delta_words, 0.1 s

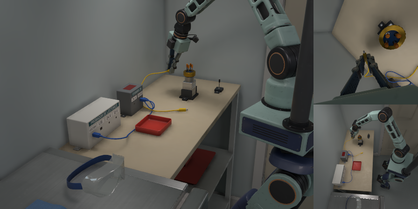R 59 522 1646, -22 93 30, 51 37 -78, 11. Base. Camera 652, -1 40 92, 100 2 0

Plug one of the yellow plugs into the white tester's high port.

R left 18 up 13 near 39 tipaway 8 ccw 15 close 11 B500500500
